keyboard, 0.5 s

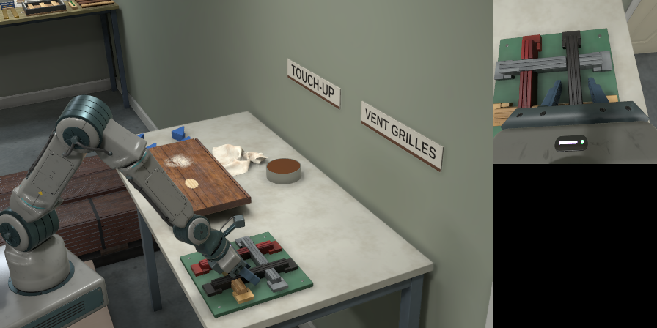R -40 961 1283, 57 78 25, 40 0 -92, 52. Base. Camera 993, -2 45 89, 100 5 0

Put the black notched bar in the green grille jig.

> a1 r68 j1 z6
